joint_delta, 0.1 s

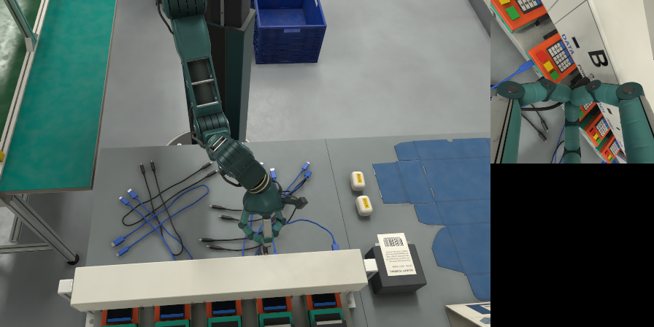R joints -38 40 97 32 -110 77, 509 389 177, 56 29 -78, 75 -59 31, 1, tips 0 -10 137, 5 3 134, -9 5 137. Torso joints 600. Base. Camera 853 427 1086, -50 -15 -85, -35 94 4

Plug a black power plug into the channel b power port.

R504499494503503490499t500507496i496498497m509495493 B500500500
